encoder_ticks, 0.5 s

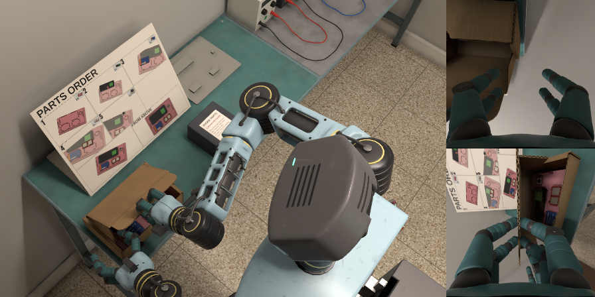R joints 73 13 -104 119 20 -101 -72, 426 20 187, 77 0 -64, -64 0 -77, 0, tips 18 -9 130, 19 4 130, -19 4 131, -19 -9 130. L joints 48 54 -104 130 -30 -77 17, 431 141 131, 91 -7 -42, 5 100 -8, 66, tips 18 41 131, 19 -41 131, -19 -41 131, -19 41 131. Torso joints 772. Base. Camera 43 306 1247, 28 -43 -86, -77 -64 6
2884,2198,869,3405,2275,904,1229,0,18,-9,130,19,4,130,-19,4,131,-19,-9,130,2592,2662,862,3530,1703,1169,2247,66,18,41,131,19,-41,131,-19,-41,131,-19,41,131,772,0,0,2048

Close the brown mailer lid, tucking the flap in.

2884,2199,870,3404,2276,905,1230,0,18,6,123,19,-15,118,-19,-17,117,-19,12,119,2976,2842,790,3440,2480,1778,1812,66,18,42,131,19,-41,131,-19,-41,131,-19,41,131,771,0,0,2048
